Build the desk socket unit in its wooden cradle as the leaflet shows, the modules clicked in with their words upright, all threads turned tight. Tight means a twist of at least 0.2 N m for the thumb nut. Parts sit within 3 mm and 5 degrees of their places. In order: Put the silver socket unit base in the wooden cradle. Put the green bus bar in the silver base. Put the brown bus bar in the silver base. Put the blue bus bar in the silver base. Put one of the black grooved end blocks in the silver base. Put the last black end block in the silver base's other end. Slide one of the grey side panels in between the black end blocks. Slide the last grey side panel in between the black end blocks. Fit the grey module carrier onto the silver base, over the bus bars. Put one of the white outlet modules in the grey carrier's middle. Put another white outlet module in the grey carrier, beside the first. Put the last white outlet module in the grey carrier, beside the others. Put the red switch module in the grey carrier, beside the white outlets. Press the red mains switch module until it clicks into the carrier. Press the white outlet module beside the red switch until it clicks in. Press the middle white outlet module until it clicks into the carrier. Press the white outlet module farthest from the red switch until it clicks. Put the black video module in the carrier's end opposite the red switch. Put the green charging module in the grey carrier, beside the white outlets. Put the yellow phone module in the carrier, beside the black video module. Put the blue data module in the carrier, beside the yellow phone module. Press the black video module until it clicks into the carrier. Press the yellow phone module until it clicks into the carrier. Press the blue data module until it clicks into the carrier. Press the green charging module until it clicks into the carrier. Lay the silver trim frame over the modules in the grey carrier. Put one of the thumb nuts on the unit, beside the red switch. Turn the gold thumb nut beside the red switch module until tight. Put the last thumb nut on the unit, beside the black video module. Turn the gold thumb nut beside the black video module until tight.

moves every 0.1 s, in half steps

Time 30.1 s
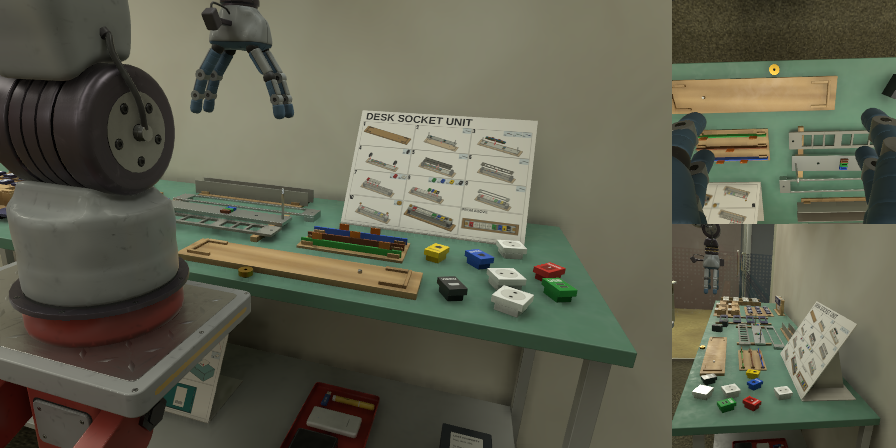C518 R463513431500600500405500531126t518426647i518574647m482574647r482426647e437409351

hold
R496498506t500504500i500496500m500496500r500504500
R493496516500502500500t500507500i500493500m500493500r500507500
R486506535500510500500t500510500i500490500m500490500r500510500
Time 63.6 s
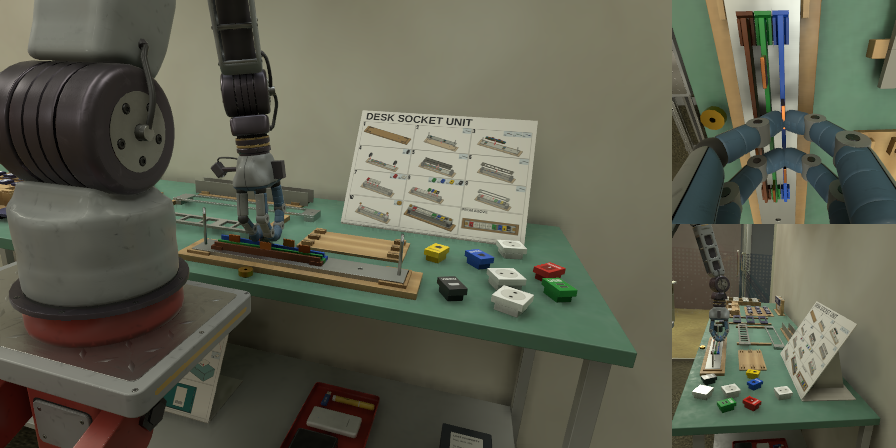C518 R471569438513599497530499595000t518494645i518506646m482504645r482496645e452420405

hold
hold
hold
hold
hold
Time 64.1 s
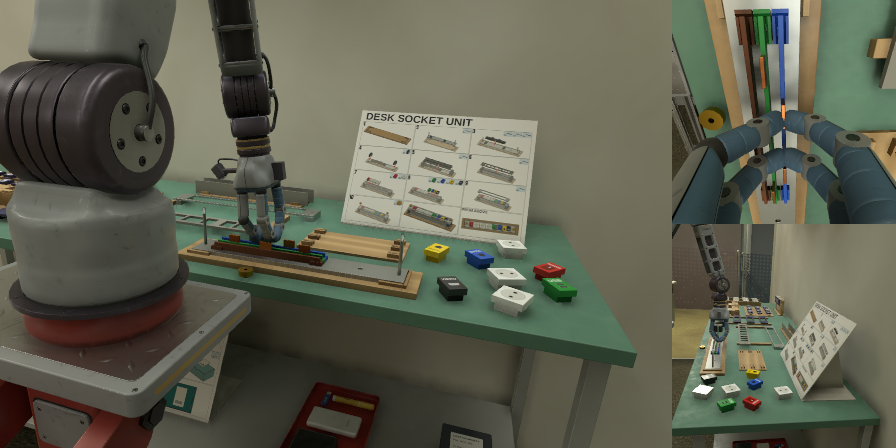C518 R471570438513599497530499595000t518494646i518506646m482505646r482495645e452421405

Rt500516491i500476486m500477486r500522487
Rt499500500i500499500m500499500r500501500
R498498500t500499500i500501500m500501500r500499500
hold
Rt500500499i500500499m500500499r500500499
Rt500500499i500500499m500500499
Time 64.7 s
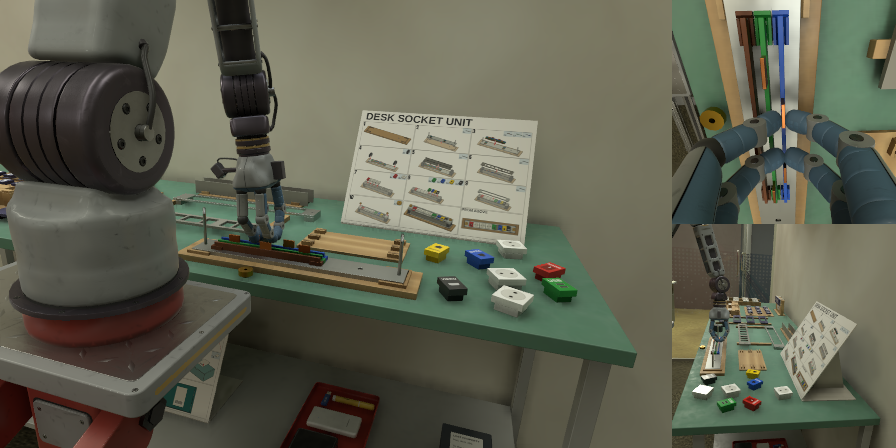C518 R471569438513599497530499595002t518491646i518509647m482507646r482493646e452420405

Rt500496500i500504500m500504500r500496500
Rt500494500i500506499m500506500r500495500
Ri500506500r500494501
Ri500503500
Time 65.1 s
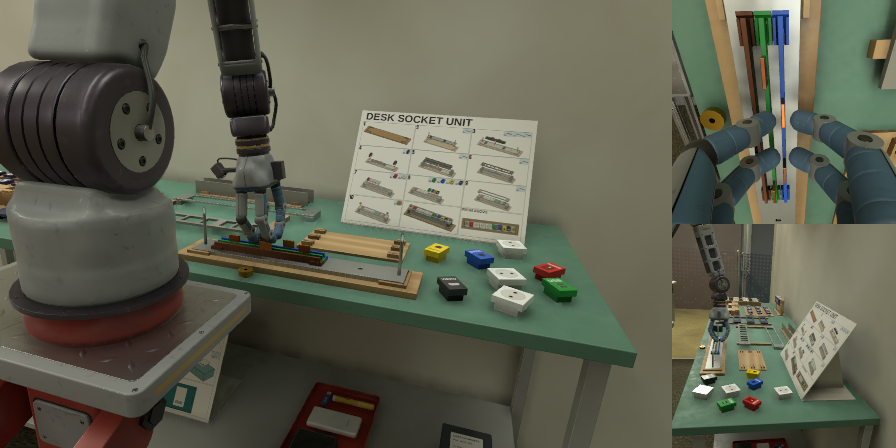C518 R471569438513599497530499595012t518486646i518514646m482512646r482488646e452420405

Rt500500501m500502501
hold
R500498500
Rm500501500r500499500
R500494500
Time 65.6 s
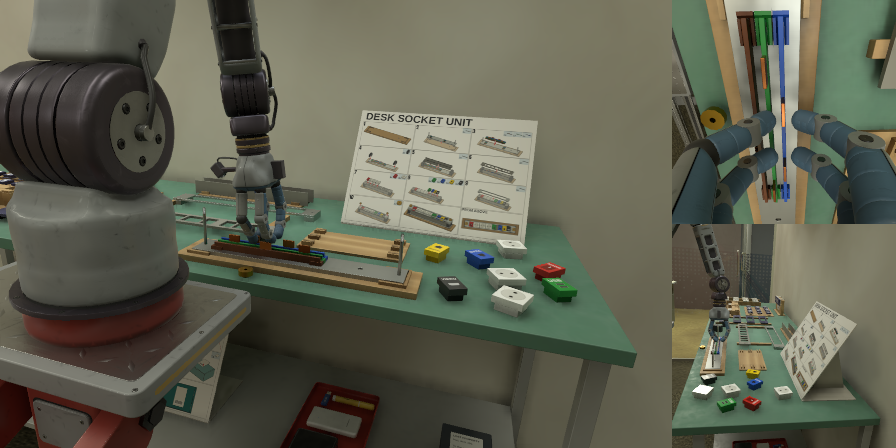C518 R471569438513599497530499595012t518486647i518514646m482514647r482486646e452420405

R500490500
R500486500
R502484500
R500488500
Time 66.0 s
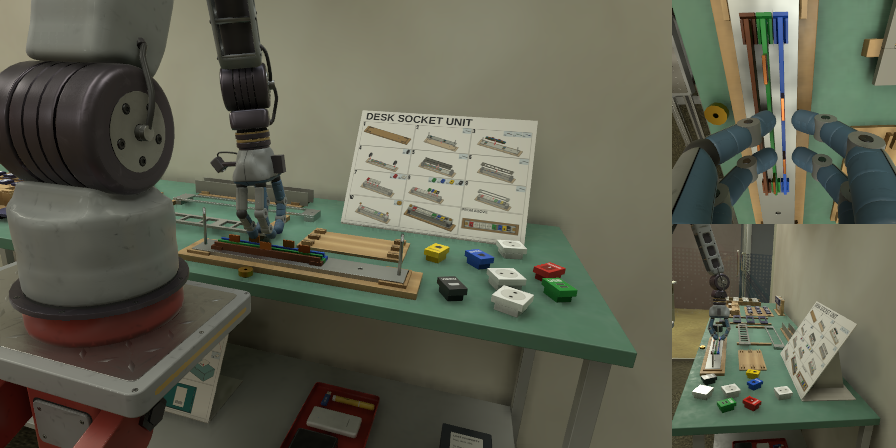C518 R471566438513599497530499595012t518486647i518514646m482514647r482486646e452419402

R500494500
hold
hold
R498482500t500496500i500503500m500503500r500497500
R494464502t500493500i500507500m500507500r500493500
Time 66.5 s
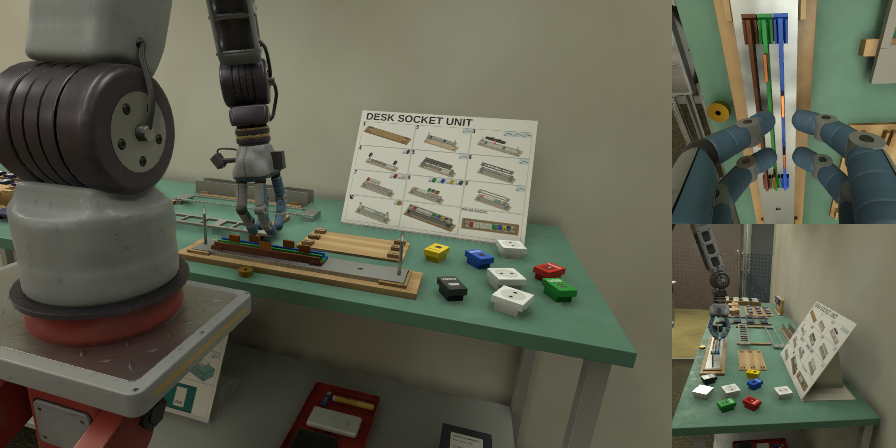C518 R471564438513599497530499595015t518484647i518516646m482516647r482485646e451418400

R478442507500502500500t500490500i500510500m500510500r500490500
R459438516500502502500t500489500i500511500m500511500r500488500
R426446528500504504500
R398468540500506504500r500495500
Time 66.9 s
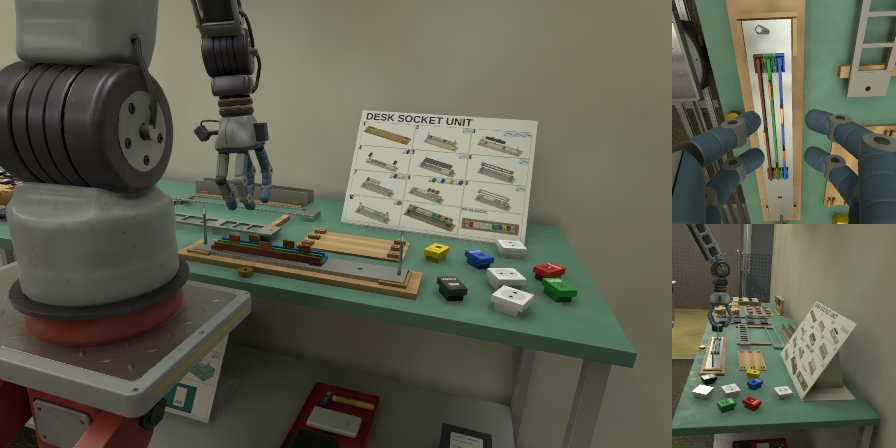C518 R463553441512599497532499595037t518473647i518526646m482526647r482474646e445414390

R380488545500506506500
R374500545502506506500
R373506547502506506500
R370508546500506506500
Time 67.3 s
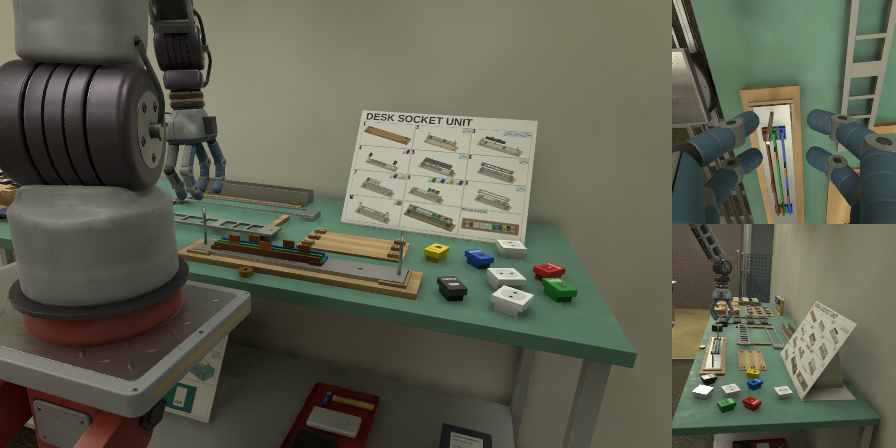C518 R435552452509600498536499593040t518472647i518528646m482528647r482472646e436415394

R373508547500506506500
R373508547502506508500
R373508547502506508500
R373508547502506506500
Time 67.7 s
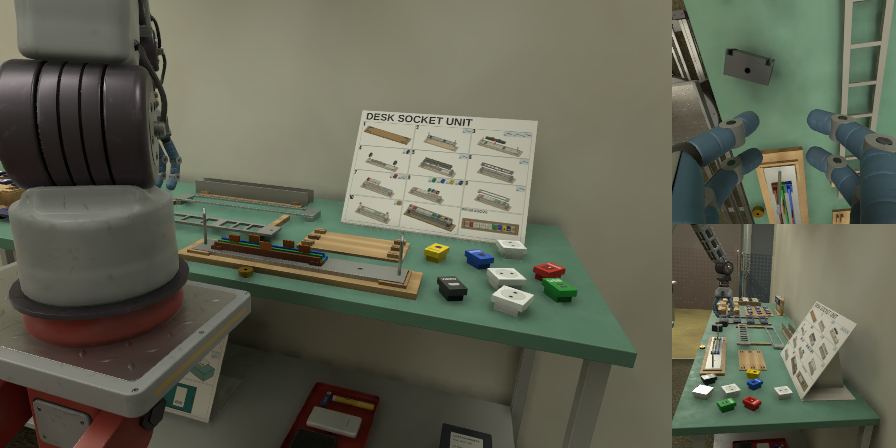C518 R412553460505600498539500592040t518472647i518528646m482528647r482472646e426419402

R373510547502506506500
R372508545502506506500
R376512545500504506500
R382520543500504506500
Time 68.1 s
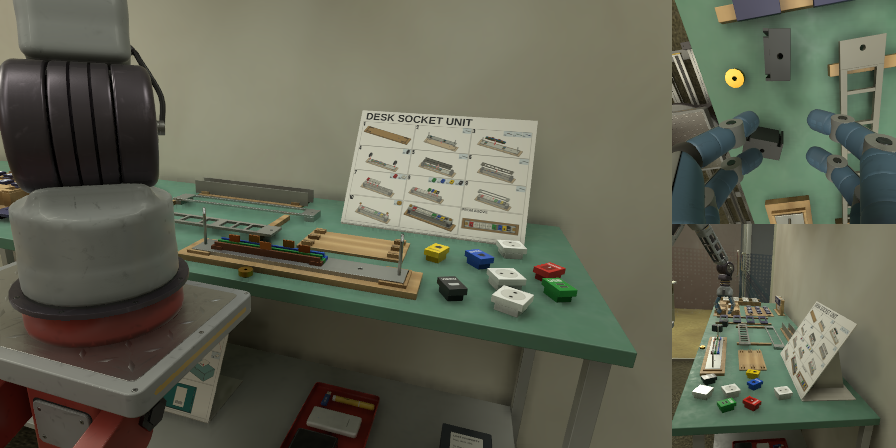C518 R383555470502600499543500590040t518472647i518528646m482528647r482472646e414426410

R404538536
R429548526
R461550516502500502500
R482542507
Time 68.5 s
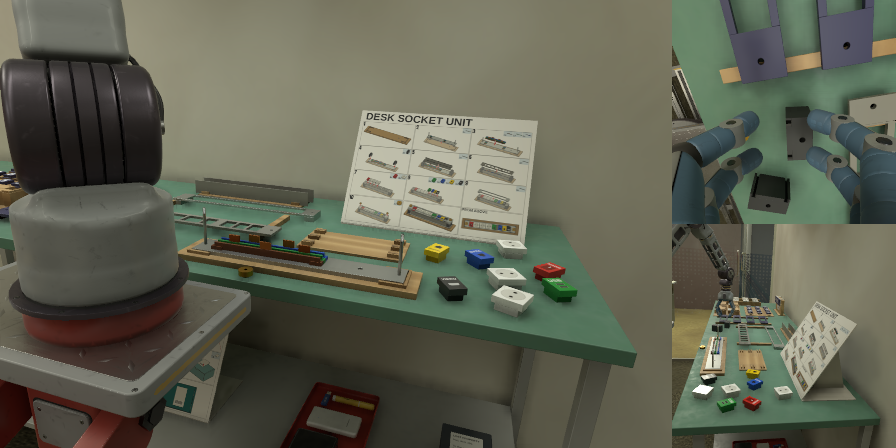C518 R371563474501600499544501590040t518472647i518528646m482528647r482472646e404434417

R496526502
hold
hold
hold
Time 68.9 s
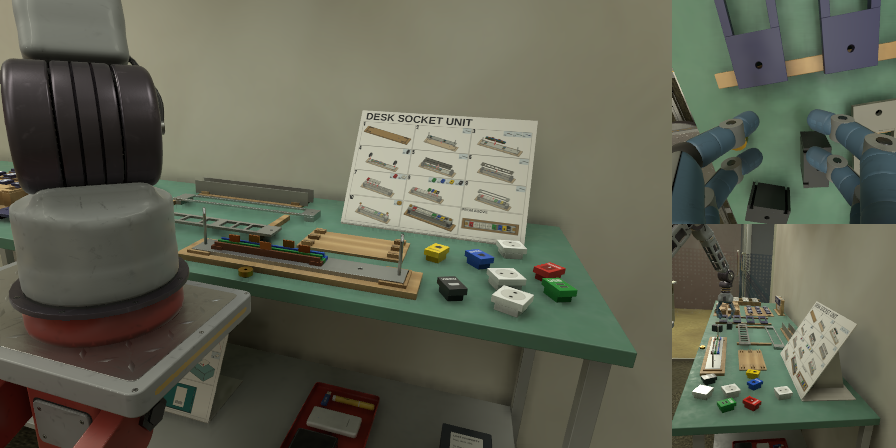C518 R370567475500600499544500590040t518472647i518528646m482528647r482472646e403436419

R506490500
R514480501
R530482504
R547492509500498500500
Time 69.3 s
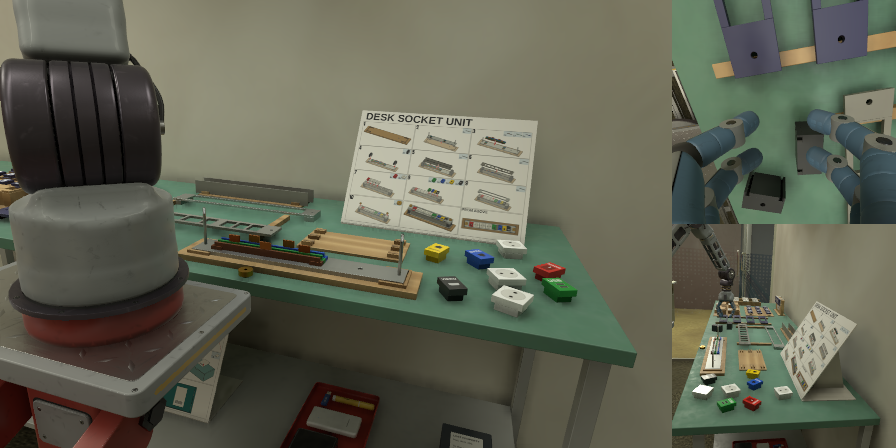C518 R375564475500600500544500590040t518472647i518528646m482528647r482472646e405434418

R557502509
R555506509500498500500
R542512506500498500500
R526514504
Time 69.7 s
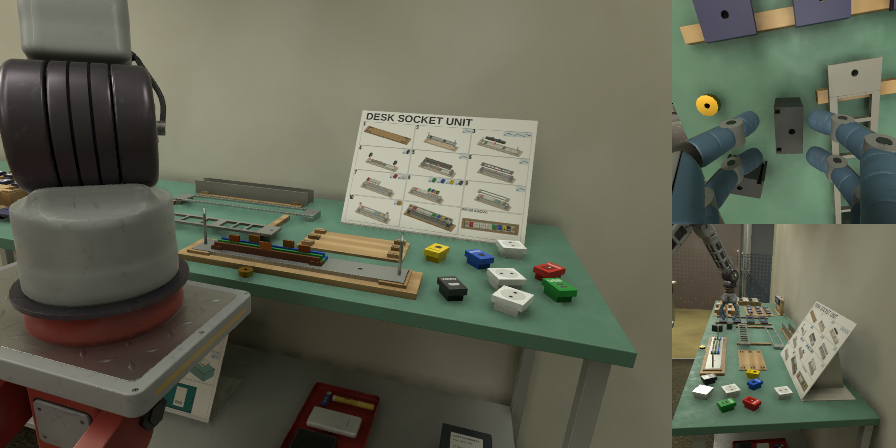C518 R384565477500600499542501591040t518472647i518528646m482528647r482472646e410433419

R512510501
hold
hold
hold
R502510502
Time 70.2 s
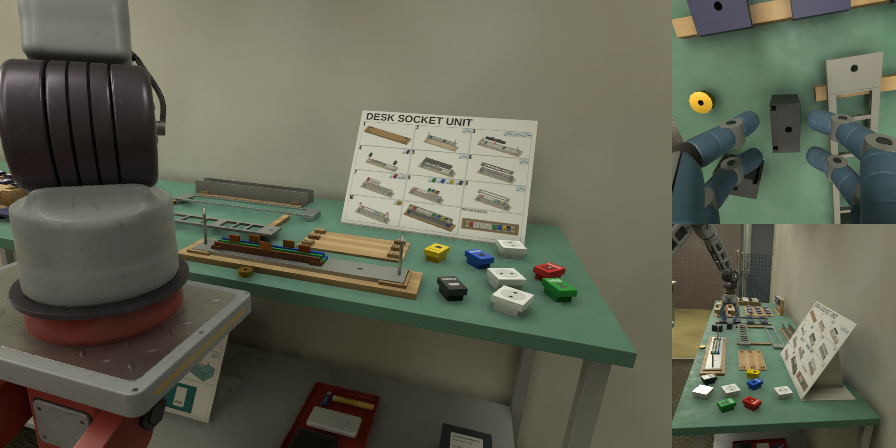C518 R385566477500600500542500591040t518472647i518528646m482528647r482472646e411433420

R504520502
R504530502
R502530500500498500500
R502528500
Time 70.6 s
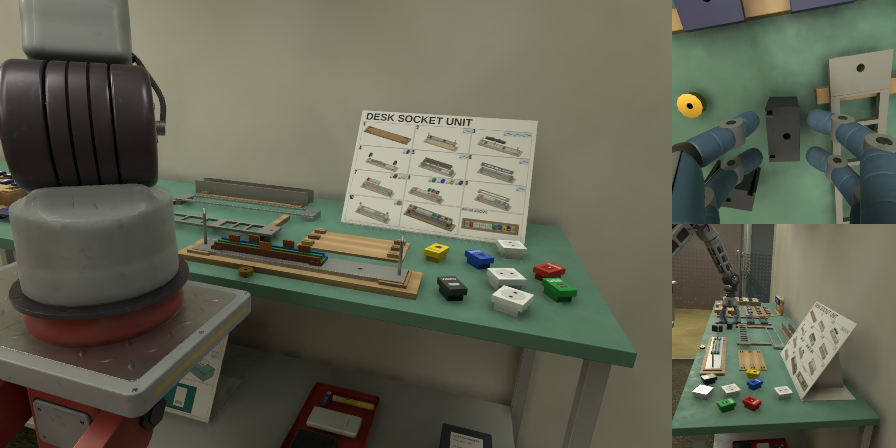C518 R386571477500600499542500591040t518472647i518528646m482528647r482472646e410436423

R500518498
R500510500
R500504500
hold
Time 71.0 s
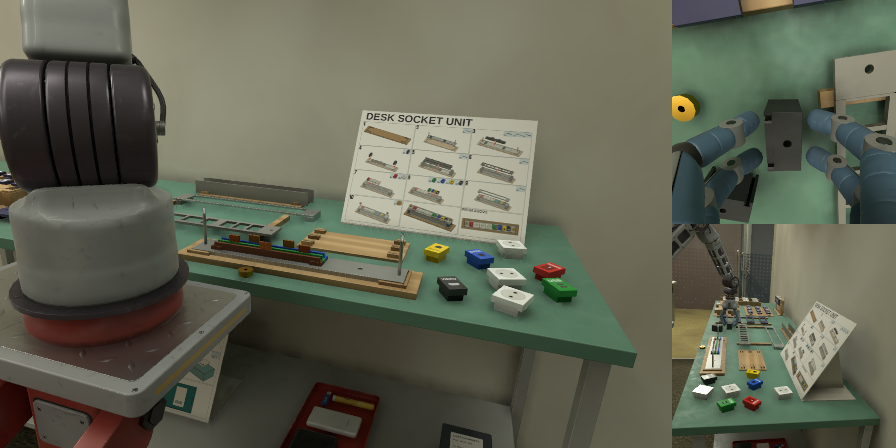C518 R386574477500600500542500591040t518472647i518528646m482528647r482472646e409437424

hold
hold
Rt500504500i500497500m500496500r500503500
Rt500506500i500496500m500495500r500504500
Ri500496500m500495500r500504500
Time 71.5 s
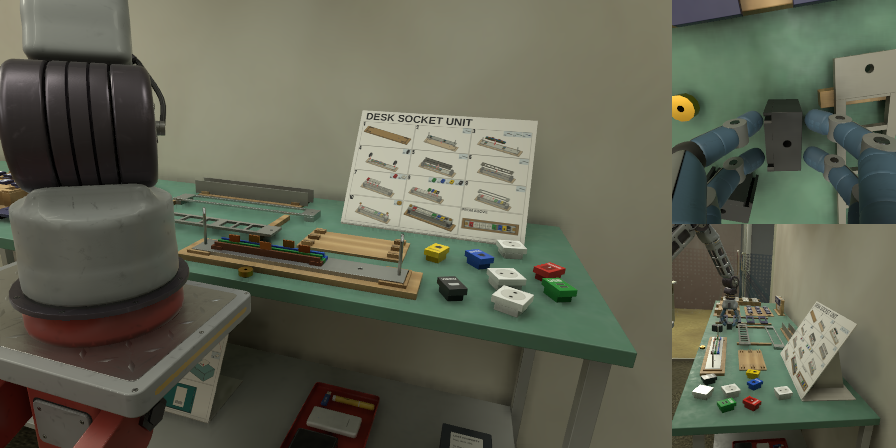C518 R386574477500600500542500591033t518476647i518525646m482524647r482475646e409437424

Rt500506500i500496500m500495500r500504500
Rt500506500i500496500m500495500r500504500
Rt500506500i500496500m500495500r500504500
Rt500500499i500501500m500499500r500504500
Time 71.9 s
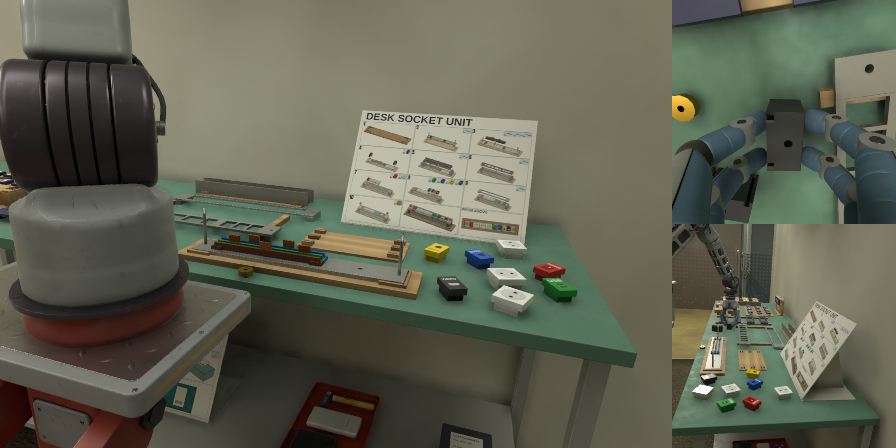C518 R386574477500600500542500591027t518480648i518523647m482521647r482478647e409437424

Rt500507497i500492498m500491497r500508498
Rt500513495i500482494m500482493r500516494
Rt500518493i500475490m500475489r500522491
Rm500476490
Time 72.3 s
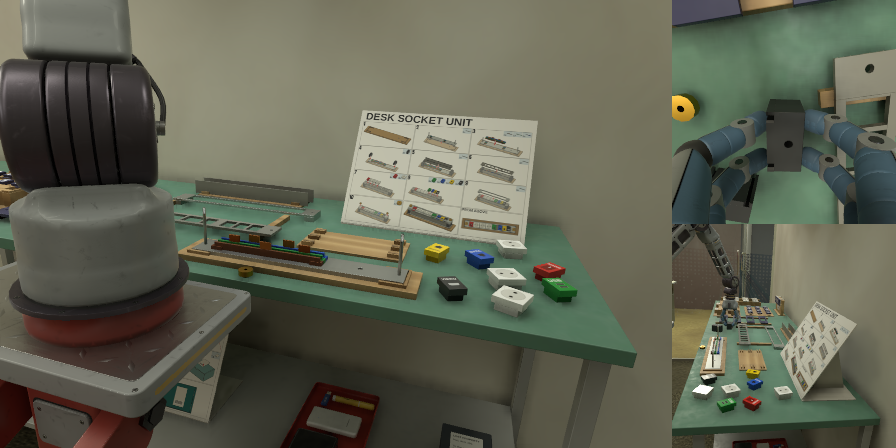C518 R386574477500600500542500591025t518481646i518522646m482520646r482480646e409437424

Ri500477491
R502490498
R504476498500498500500
R518462491500482500500
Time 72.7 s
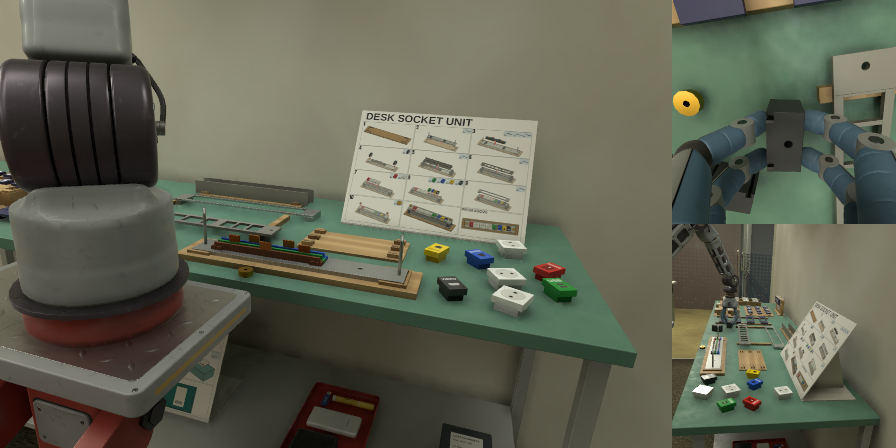C518 R387571477500600500540500592024t518481646i518522646m482520646r482480646e410436423

R535456480498458500500
R558450465498434498500
R579452453498416498500
R593454445498406498500
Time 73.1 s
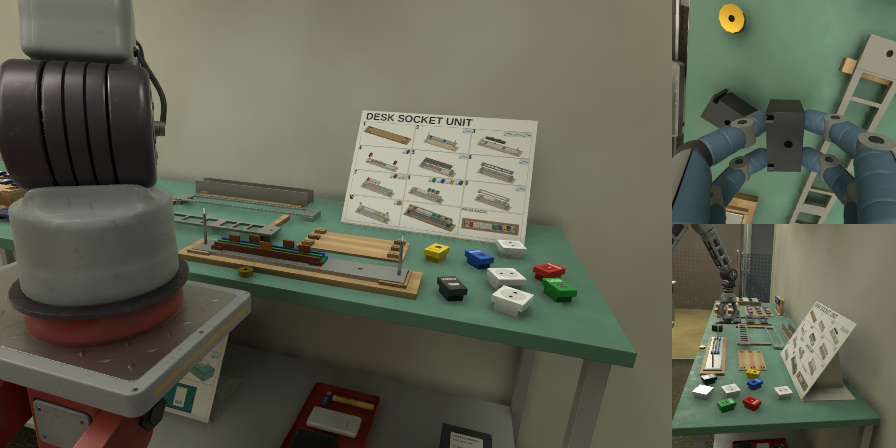C518 R397563471501600499501501600024t518481646i518522646m482520646r482480646e417428415

R601456440498402498500
R603456438498400496500
R605456438500400496500
R603460438500402496500
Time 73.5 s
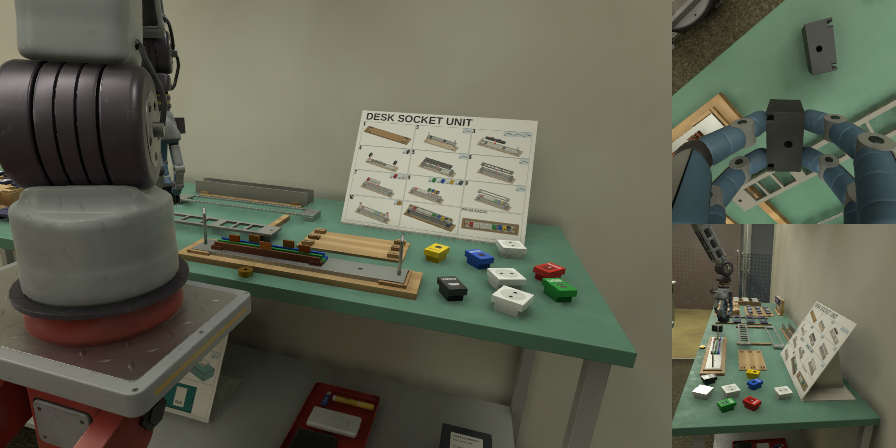C518 R420553457503600500431502572024t518481646i518522646m482520646r482480646e429418401

R601460440500406496500
R591468447498422496500
R579478453500448496500
R560494464500472498500
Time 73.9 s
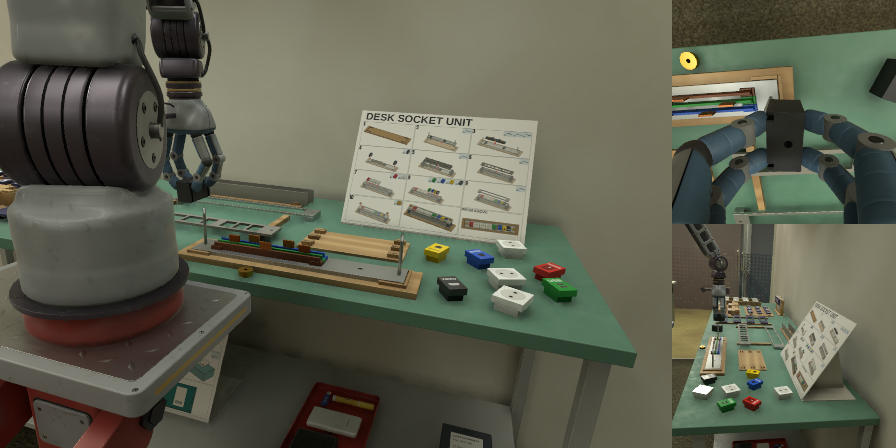C518 R438547446504600502406503533024t518481646i518522646m482520646r482480646e437412386

R541508476500488498500
R521514489
R510508495
hold
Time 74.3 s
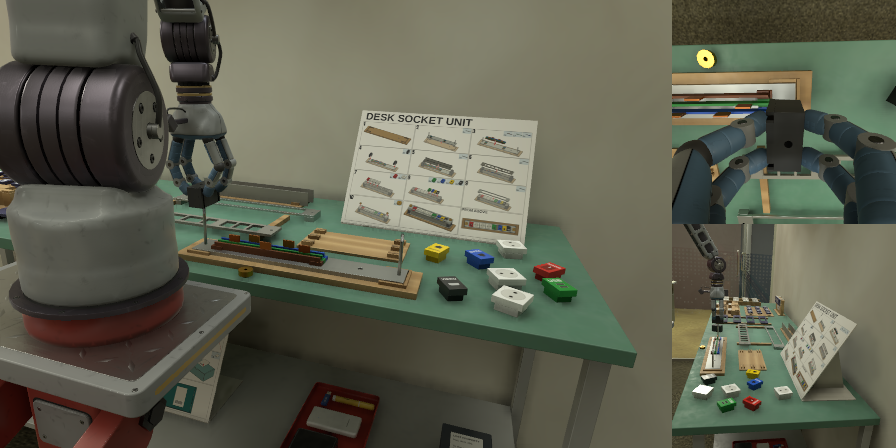C518 R442549444504600502405503530024t518481646i518522646m482520646r482480646e439412385

R500500500
hold
hold
R500504500498496500500
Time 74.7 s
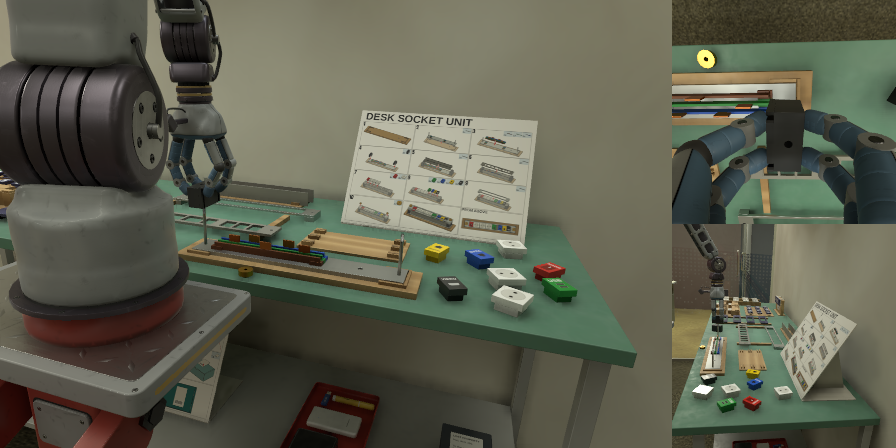C518 R442549444504600502405504530024t518481646i518522646m482520646r482480646e439412385

R500510500498492500500
R500512502
R500512500
R498512500
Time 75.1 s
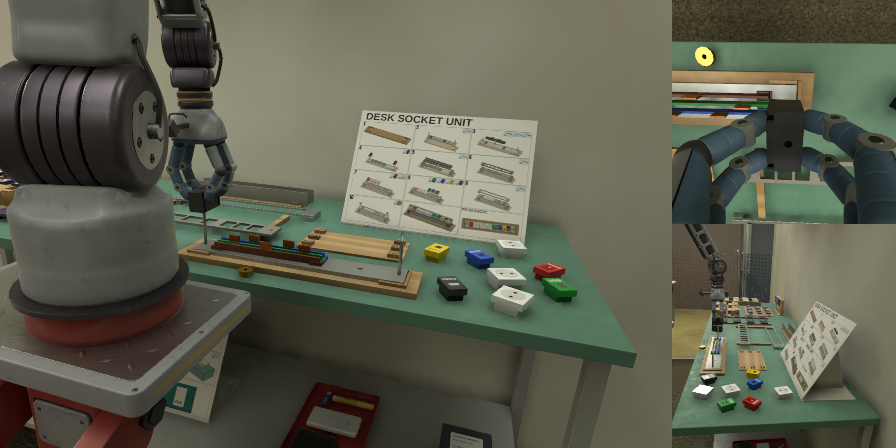C518 R442552444504600501404504527024t518481646i518522646m482520646r482480646e439413388

R498512498
R498510498
R500512498
R500512500
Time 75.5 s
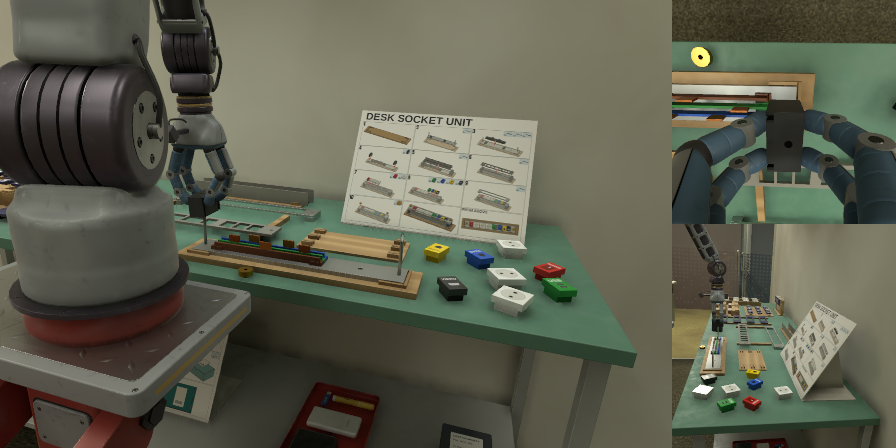C518 R442554444504600501404504527024t518481646i518522646m482520646r482479646e439413389

R500512500
R498508498
hold
hold
hold
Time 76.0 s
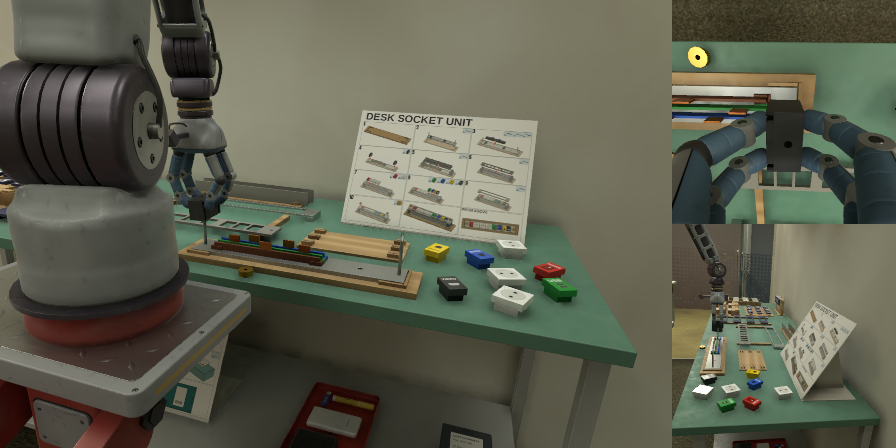C518 R442555444504600501404504527024t518481646i518521646m482520646r482479646e439414391

R502508500496500504500
R502518502494500508500
R502530502496500508500
R502536500
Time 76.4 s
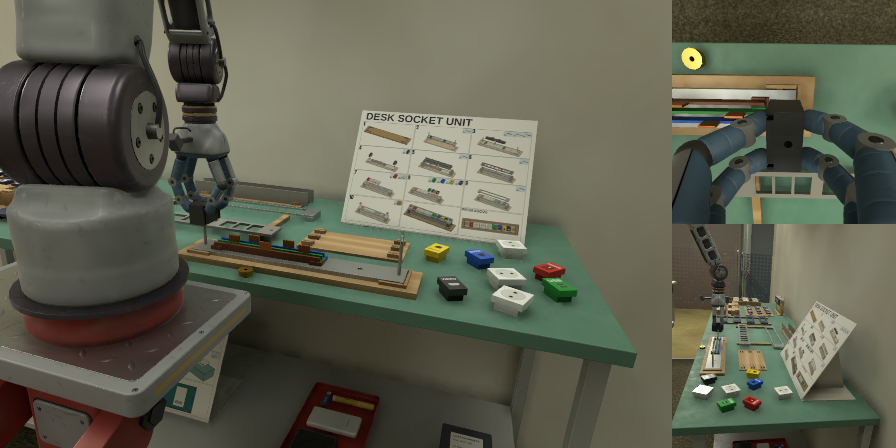C518 R442557444501600499404501527024t518481646i518521646m482520646r482479646e440415395

R500540500
R500542500
R500536500
R500530498
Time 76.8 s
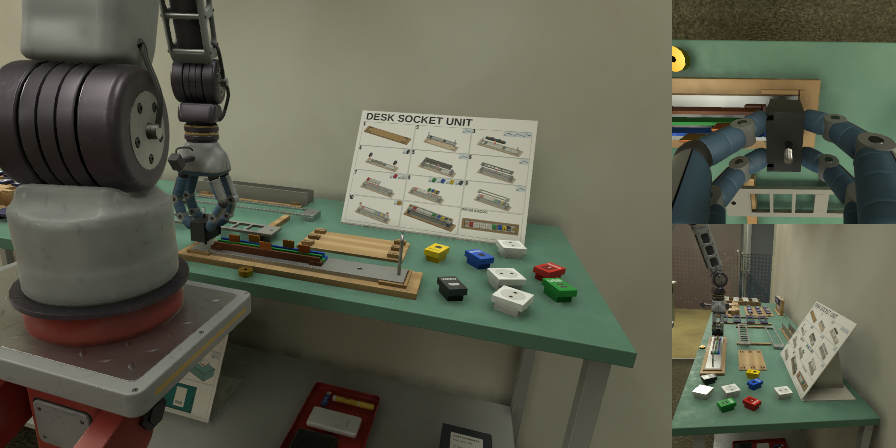C518 R442566444500600499404500527024t518481646i518521646m482520646r482479646e440419404

R500520500
R500514500
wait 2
Rt500512496i500482494m500483494r500517494
Rt500504498i500494498m500494498r500506498
Rt500499500i500501500m500501500r500499500
hold
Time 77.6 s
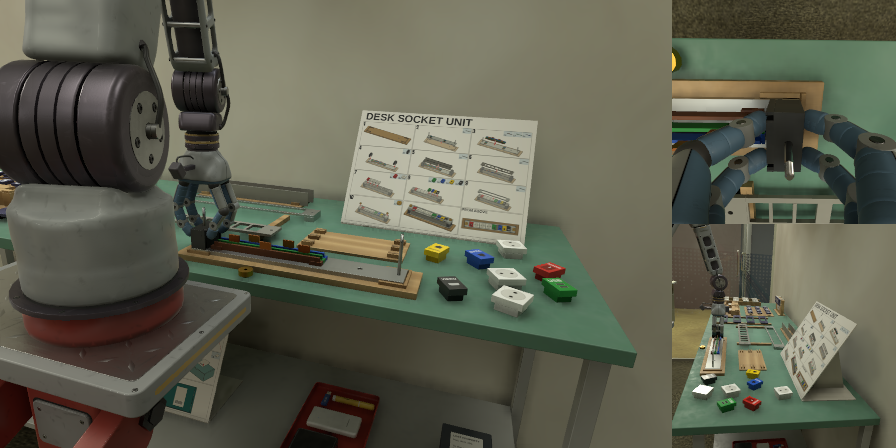C518 R442569444500600499404500527027t518480647i518523646m482521646r482478646e440420407

Rt500499500
Ri500501500m500501500r500499500
Rt500497500i500503500m500503500r500497500
Rt500492500i500507500m500507500r500493500
Rt500493500i500506500m500506500r500494500
Rt500496500i500503500m500504500r500497500
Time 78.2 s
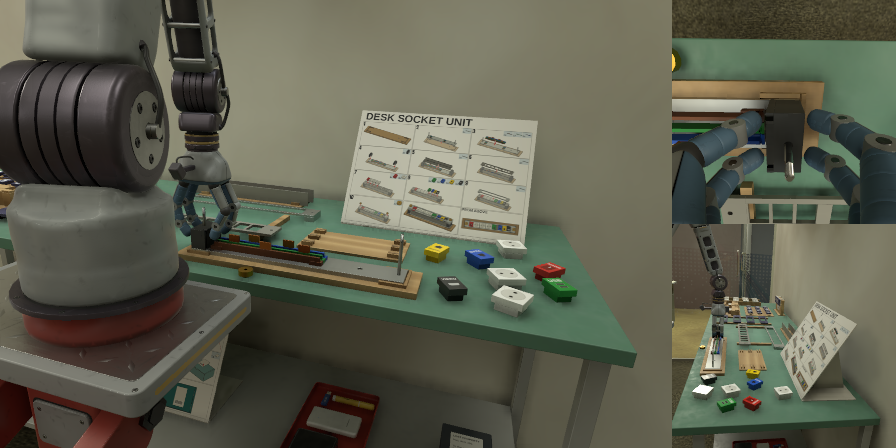C518 R442569444500600499404500527040t518473647i518529646m482527646r482472646e440420407

Ri500499500m500501500
hold
R500496500
R500484500
R500468500
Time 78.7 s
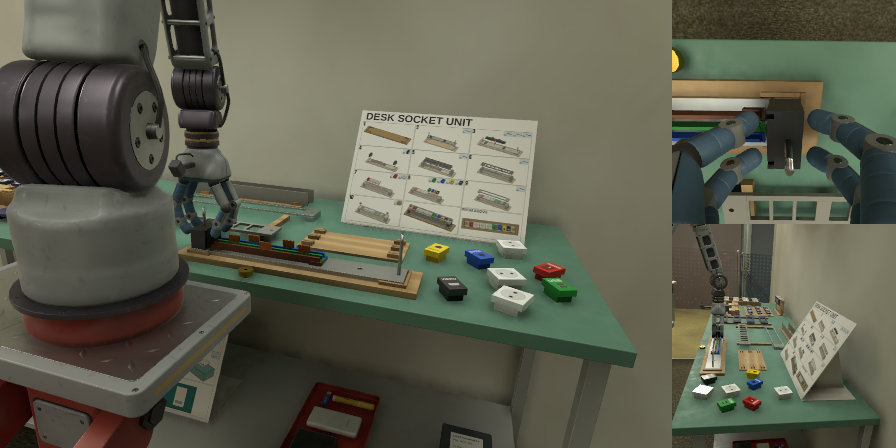C518 R442567444500600499404500527040t518472647i518528646m482528646r482472646e440420405

R496448500500502500500
R490434503498506500500
R468424508500512500500
R443426515500520500500
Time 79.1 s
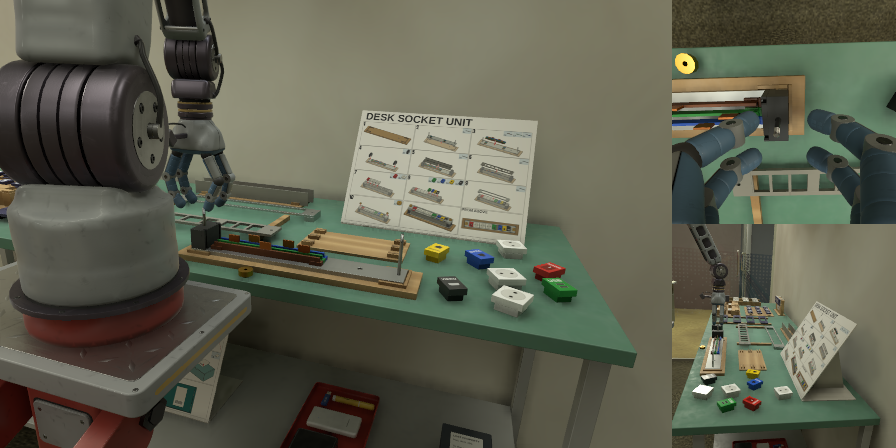C518 R438554445500600499405500532040t518472647i518528646m482528646r482472646e439415393

R413452521500526500500
R393486526500528500500
R383512529500528500500
R383522529500528502500
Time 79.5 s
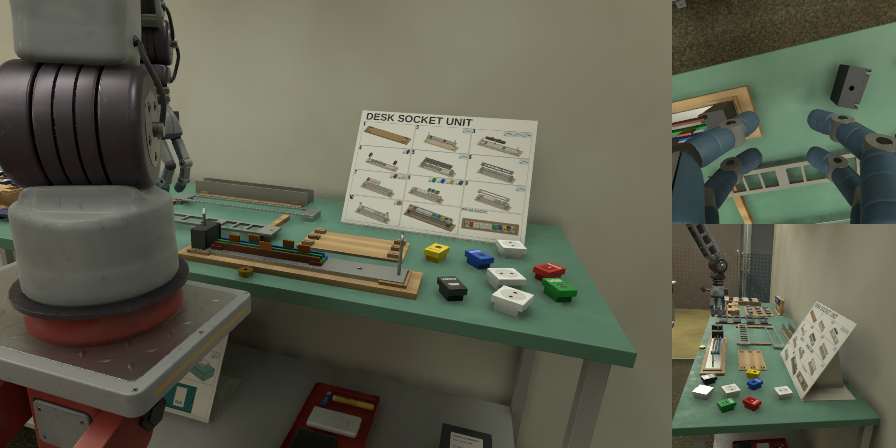C518 R417551450501600499414501550040t518472647i518528646m482528646r482472646e431415392

R389534526500526502500
R399542524500524502500
R423550518500518502500
R449554513500512502500
